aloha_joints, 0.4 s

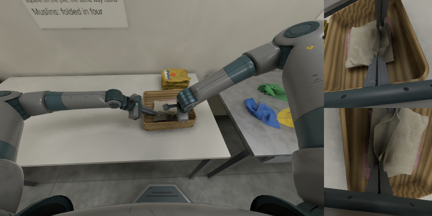R joints 105 23 -127 126 -122 63 23, 547 -99 27, 38 1 -93, 93 -1 37, 2. L joints 77 47 -97 121 64 -39 -9, 555 51 41, 26 -63 -73, -96 -8 -26, 2. Torso joints 654. Base. Head 0 49. Camera 133 1 577, 66 0 -75, 0 -100 0
[1.343, 0.813, -1.690, 2.119, 1.115, -0.675, -0.154, 0.01, 1.832, 0.402, -2.216, 2.199, -2.125, 1.102, 0.409, 0.02, 0.654, 0.000, 0.000, 0.000, -0.001, 0.850]

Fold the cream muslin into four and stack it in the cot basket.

[1.358, 0.813, -1.702, 2.101, 1.189, -0.666, -0.202, 0.00, 1.845, 0.410, -2.212, 2.171, -2.043, 1.067, 0.341, 0.04, 0.654, 0.000, 0.000, 0.000, -0.001, 0.848]
